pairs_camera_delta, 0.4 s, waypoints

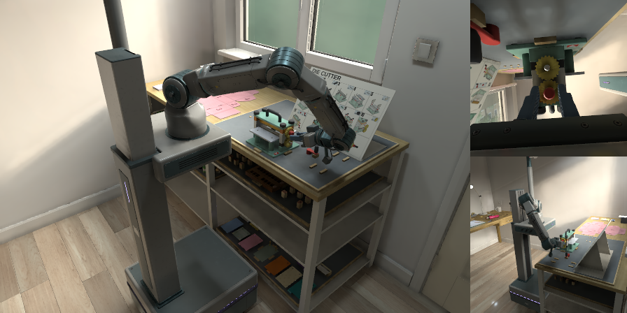R 243 -80 1330, -57 -8 82, -79 33 -52, 29. Base. Camera 738, -2 -85 -52

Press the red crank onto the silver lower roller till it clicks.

position x=+29 y=+0 z=+3 rotation rx=-21.9 ry=+9.7 rz=-14.4 grip=+3 | base forward=+0 left=+0 turn_left=+0.0
